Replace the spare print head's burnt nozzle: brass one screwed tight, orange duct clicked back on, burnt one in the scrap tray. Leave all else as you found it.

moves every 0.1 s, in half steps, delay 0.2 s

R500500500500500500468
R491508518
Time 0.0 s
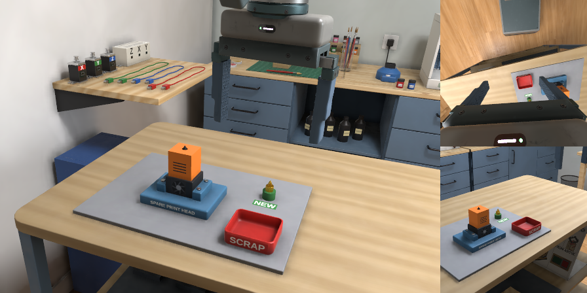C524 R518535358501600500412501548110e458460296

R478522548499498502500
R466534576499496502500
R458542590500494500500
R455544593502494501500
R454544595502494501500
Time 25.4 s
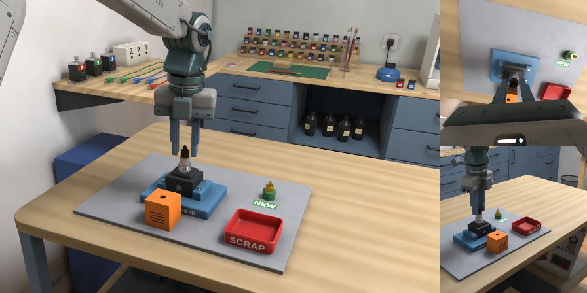C524 R489575425500600500599500488027e451486352

hold
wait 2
R500500500500452500500
R500500500500404500500
R500500500499384502500
R500500500499384502500
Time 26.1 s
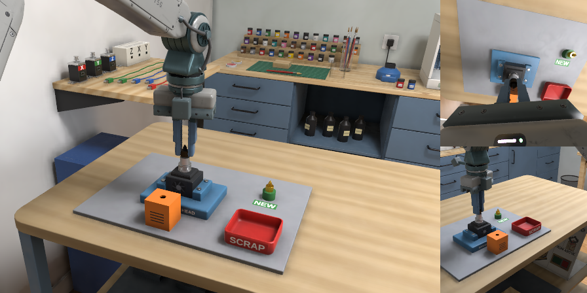C524 R489575425500600500600500498014e452486351

R500500500502382501500
R500500500502382501500
R500500500501382502500
R502500501499382502500
R502500501500382500500
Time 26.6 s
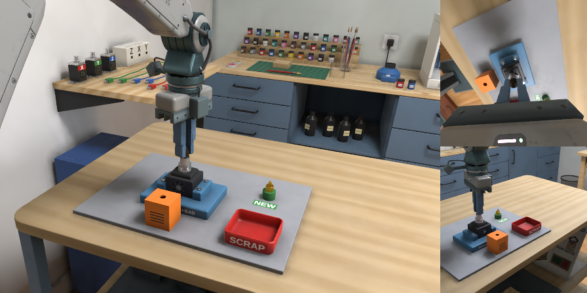C524 R489575424500600500551500586014e459484349

R502500501502382501500
R502500501502382501500
R501500502502382501500
R501500502502382501500
R501500502502382501500
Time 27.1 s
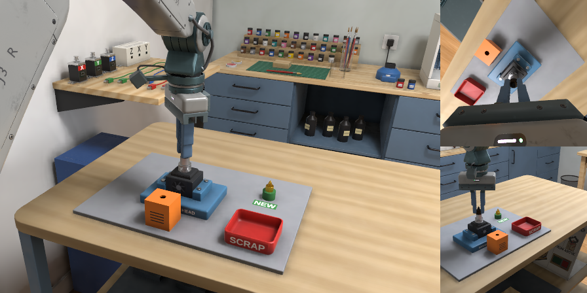C524 R489575424500600500449500586014e466484346

R501500502502382501500
R499500502502382501500
R499500502501382502500
R499500502501382502500
R499498502501382502500
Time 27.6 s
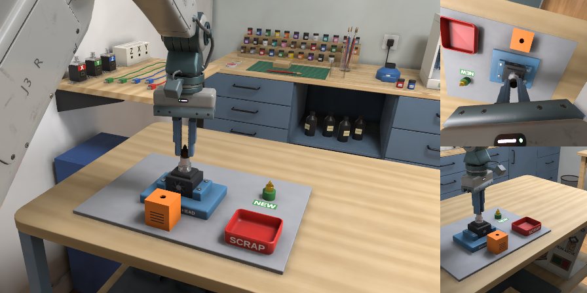C524 R489575424501600499400501496014e474484344

R499498502501382502500
R499498502501382502500
R498498501501382502500
R498498501501382502500
R498498501501382502500
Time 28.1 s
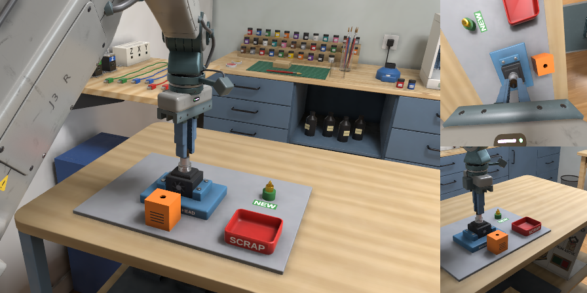C524 R489575424500600499455500411015e482486342

R498498499501382502500
R498498499501382502500
R498498499501382502500
R498498499503382503500e538520492
R498498499503384503500
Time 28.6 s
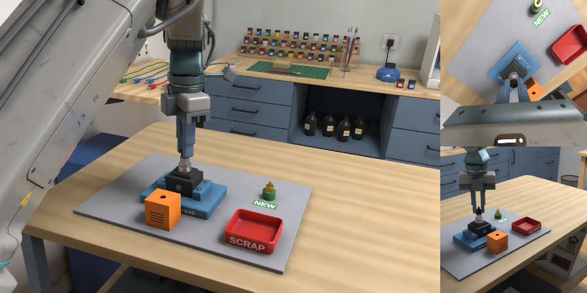C524 R489575424501600499557499418015e490490341

R499498498501390502500
R499498498502430501500
R499498498502472501511
hold
hold
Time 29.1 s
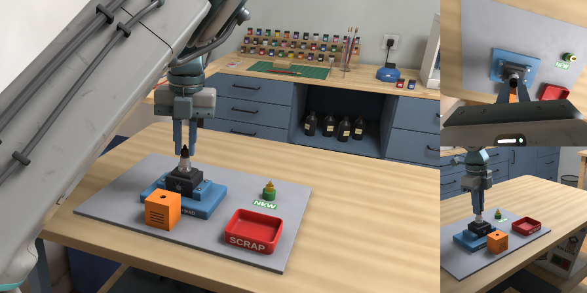C524 R489575425501600500600499497015e497494340

hold
hold
hold
R500500500498548501500
R502500501498596501500
R499498502498616499500
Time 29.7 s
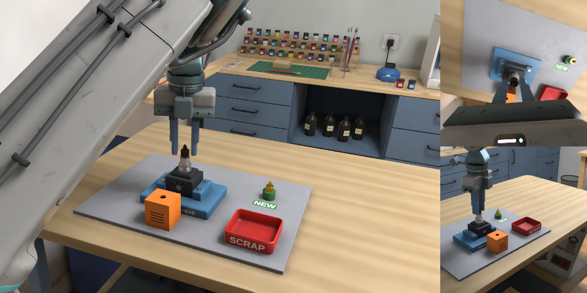C524 R489575424500600500600500499026e497494339

R500500500499616498500
R500500500499618498500
R500500500500618500500
R500500500500618500500e476488504
R500500500498616499500
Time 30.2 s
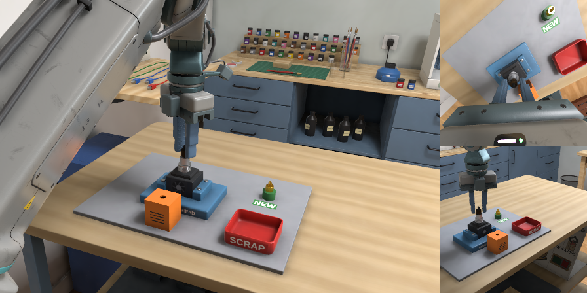C524 R489575424500600500556500417026e490489341

R500500500498616499500
R500500500498618499500
R501500498498618499500
R500500500500618500500
R500500500500616500500
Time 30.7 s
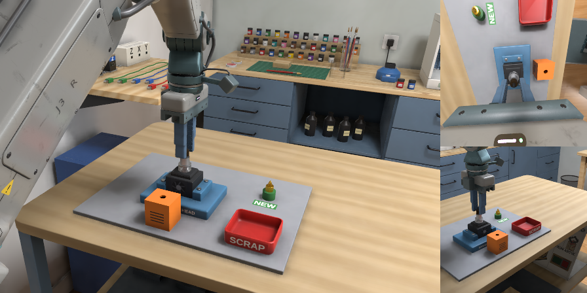C524 R489575424500600500455500411026e482486342

R500500500498616499500
R500500500498618499500
R498498499498618499500
R500498500498616499500
R502500501500616500500
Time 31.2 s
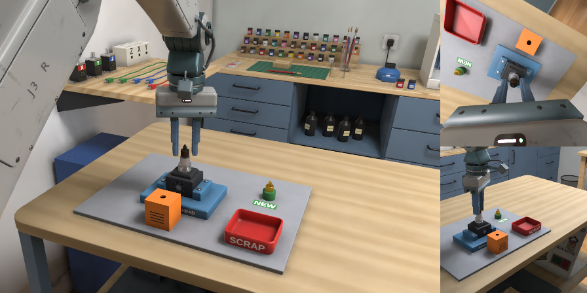C524 R489575424500600500400500496026e474484344

R500502500500618500500
R500500500498618499500
R499500502498616499500
R500500500500616500500
R501500498500618500500
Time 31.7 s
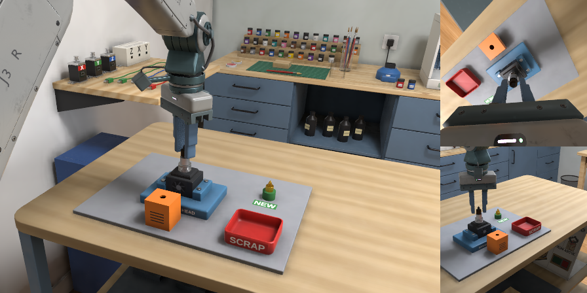C524 R489574424500600500448500586026e466484346

R500500500498618499500
R499500502498618499500
R500500500500616500500
R501500498501616498500
R501500498498618499500e477504508
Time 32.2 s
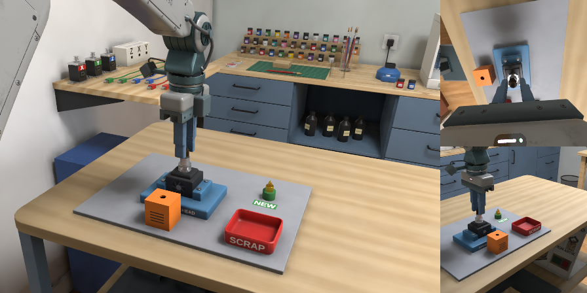C524 R489575425500600500550500587026e459485349

R500500500498618499500
R500500500500610500500
R500500500501570498500
R500500500500526500474
hold
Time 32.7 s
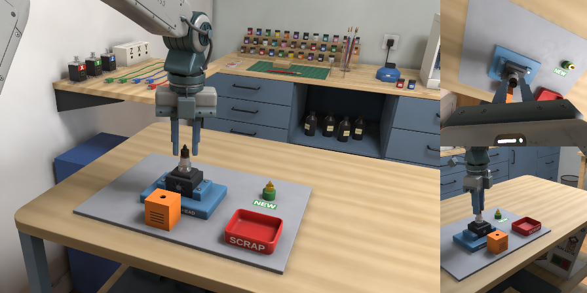C524 R489575424500600500600500500026e452486351

hold
hold
hold
hold
R500500500500454500500
R500500500500406500500
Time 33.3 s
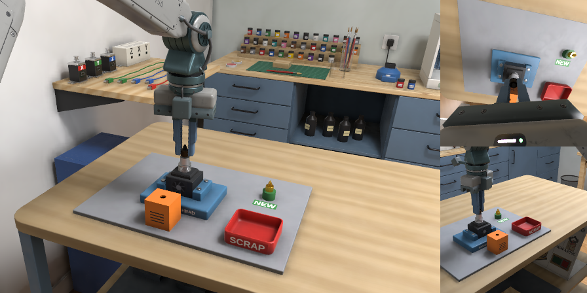C524 R489575425500600500599500489014e451486352

R500500500500384500500
R500500500502384501500
R500500500502384501500
R502500501502382501500
R502500501500382500500
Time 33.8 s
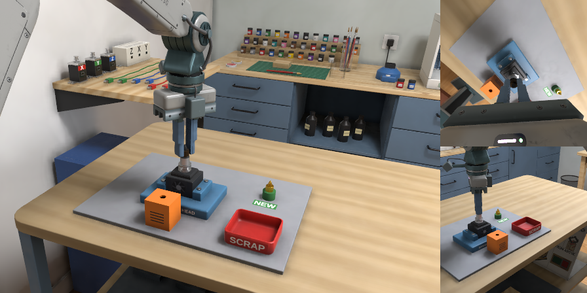C524 R489575424500600500574500567014e456485350

R502500501502384501500
R502500501502384501500
R502500501502384501500
R502500501502382501500
R501500502502382501500
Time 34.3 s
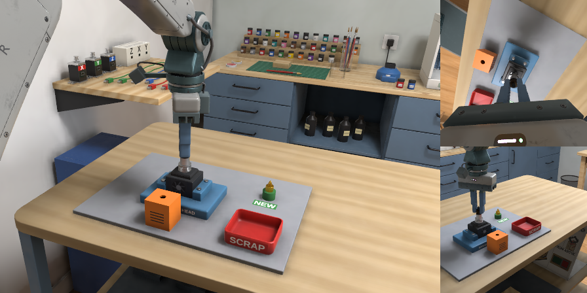C524 R489575424500600500477500597014e464484347

R501500502502384501500
R501500502502384501500
R501500502502382501500
R501500502501382502500
R499500502501384502500
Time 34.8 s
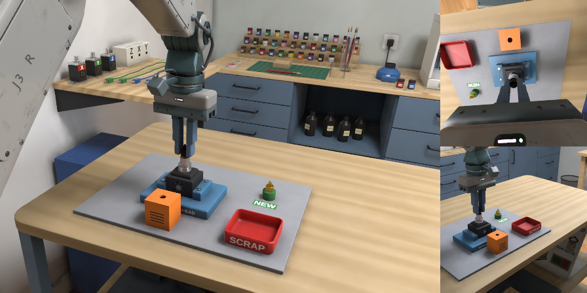C524 R489575424501600499404501527014e471484345

R499500502501384502500
R499500502501384502500
R499498502501382502500
R499498502502382501500
R499498502502384501500
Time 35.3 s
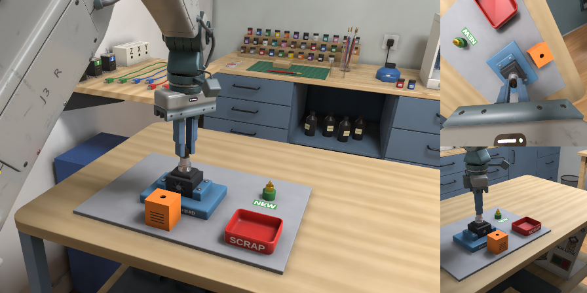C524 R489575424500600499429500430014e478485343

R499498502501384502500
R498498499501382502500
R498498499504382501500
R498498499502384501500e538516492
R498498499501384502500
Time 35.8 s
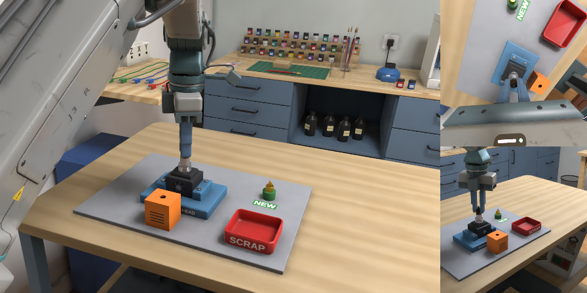C524 R489575424500600499527499404014e486488342

R498498499501382502500
R498492499502382501500
R501488498502390501500
R500492500499430502500
hold
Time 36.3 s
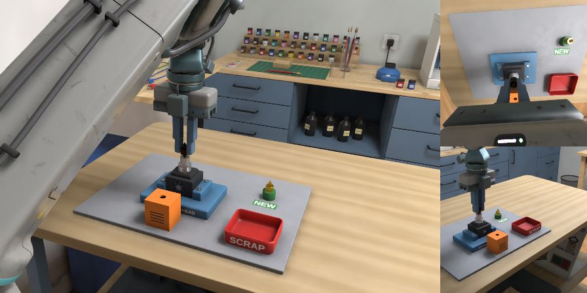C524 R489573424501600500597499476014e495492340

R500500500500496500500
hold
R501498498
R500488500500502500500
R501474498
